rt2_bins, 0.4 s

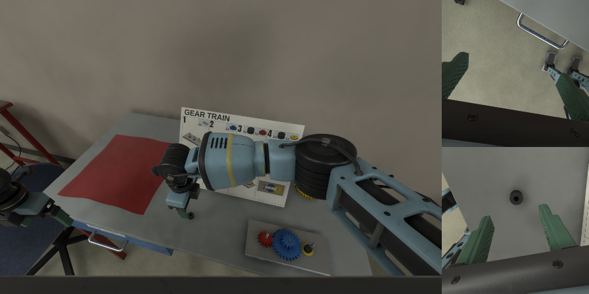R 397 105 886, 0 0 -100, 98 -21 0, 57. L 334 494 909, -1 0 -100, 0 -100 0, 110. Base. Head 0 45. Camera 116 0 1429, 71 0 -71, 0 -100 0

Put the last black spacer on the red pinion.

0 128 127 118 130 128 128 135 128 128 128 128 128 128 0 128 128 128 128 128
